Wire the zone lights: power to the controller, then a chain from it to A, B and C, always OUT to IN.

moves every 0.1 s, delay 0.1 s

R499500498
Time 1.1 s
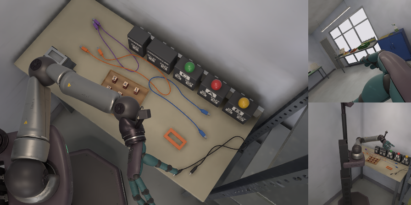C573 R508745267575527439446470421096t515488623i521606624m504606625r487607622l472604602e412775362

Rm500498500
Ri498500500m500481499r500489501l500498501
Ri496500500m500456485r500458494l502476507
Ri495500500m502445462r502437467l506446496
Rm502458456r503449447l507439468
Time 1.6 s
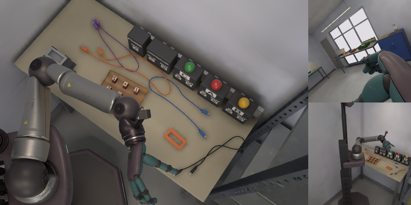C573 R507746267575527439446470421086t515488623i518605624m504573618r487578620l473590608e412775362

R499499499i498500500m502482469r502476456l505461455
Rr501496479l501489465
Rm500499494l500501483
Rm500500495r500500498
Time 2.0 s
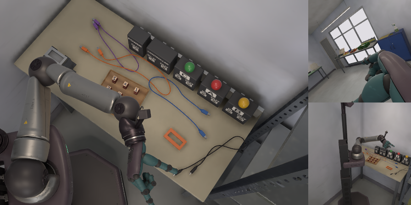C573 R507745267575527439446470421072t515488623i516605624m506544579r490539570l478539564e412775362

R499503498r500501496l501500497
R499510498e499510500
R499519498r500500498e499519500
R499526499r500500499e500526500
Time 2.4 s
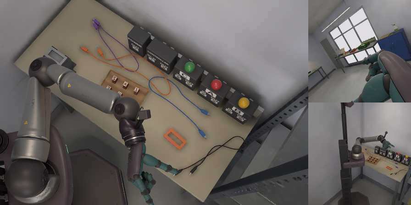C573 R507747267575527439446470421072t515488623i516605624m506544574r490540567l479539560e412776362

R499527499e500528500
R499522499e500524500
R499514498
hold
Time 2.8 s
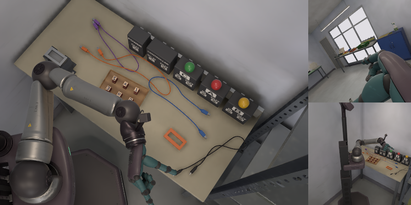C573 R507755267575527439446470421072t515488623i516605624m506544574r490540566l479539560e412784362

R500502498
hold
hold
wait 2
B500500506
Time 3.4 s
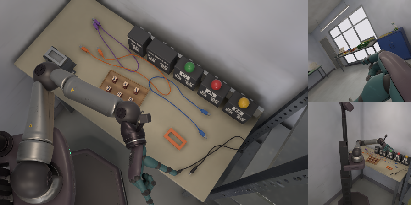C573 R508756267575527439446470421072t515488623i516605624m506544574r490540566l479539560e412786362

B500500517
B500500530
B500500541
B500500551
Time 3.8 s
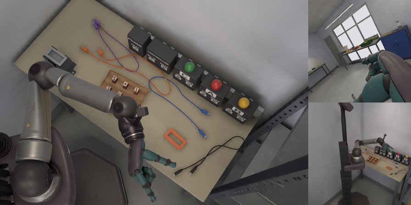C573 R508756274578527444452470418072t515488623i516605624m506544574r490540566l479539560e408786362

B500500560
B500500567
B500500573
B500500576
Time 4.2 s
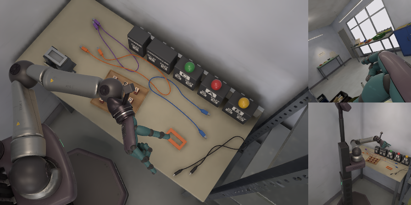C573 R505756295587527459468470410072t515488623i516605624m506544574r490540566l479539560e392786363

B500500578
B500500577
B500500575
B500500570
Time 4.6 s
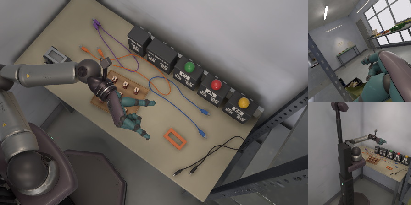C573 R497756320594527481489470405072t515488623i516605624m506544574r490540566l479539560e371786360

B500500563
B500500555
B500500546
B500500536
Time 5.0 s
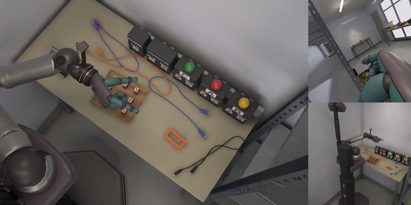C573 R486756337596527498507470405072t515488623i516605624m506544574r490540566l479539560e355786353

B500500524
B500500511
hold
hold
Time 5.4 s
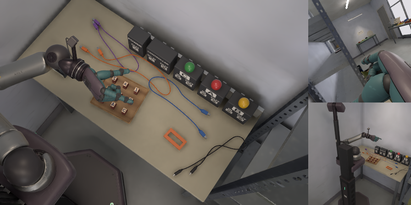C573 R482756343596527504512470406072t515488623i516605624m506544574r490540566l479539560e348786350

B500500500
R501501498
R504503496500500502500
R509507493500500503500
R513511490500501505500
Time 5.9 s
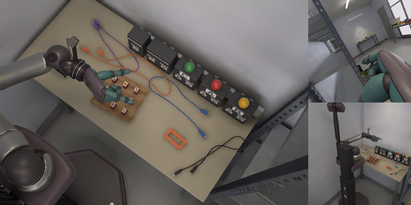C573 R483757342596528504513470406072t515488623i516605624m506544574r490540566l479539560e348786350

R517515487499501507500
R521519485499500509500e508476510
R524525481500500511500e512470512
R525530479500500513500e515465513
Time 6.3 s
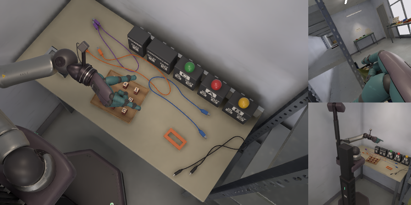C573 R488762339594535503514470406072t515488623i516605624m506544574r490540566l479539560e351781352

R526534477501500514500e520462514
R525539475501499516500e522456513
R524543474502499517500e526454513
R521547474503498518500e528450511
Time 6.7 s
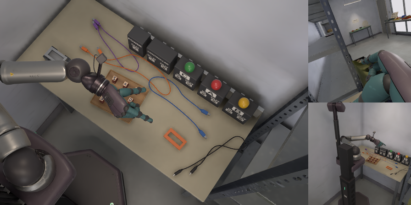C573 R497774332587549503519473406072t515488623i516605624m506544574r490540566l479539560e357769357

R518549475505497518500e533446508
R514551476506496518500e536443505
R510552479508495517500e540441501
R505552483509494516500e543438495
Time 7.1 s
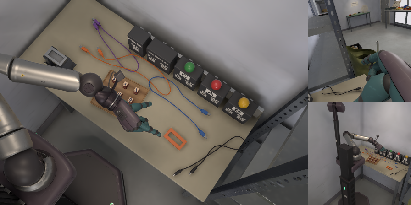C573 R502791324575565509527482405072t515488623i516605624m506544574r490540566l479539560e367753360

R500549488511493515500e545437489
R496545493513493514500
R492539499514492513500
R490533505516492510500
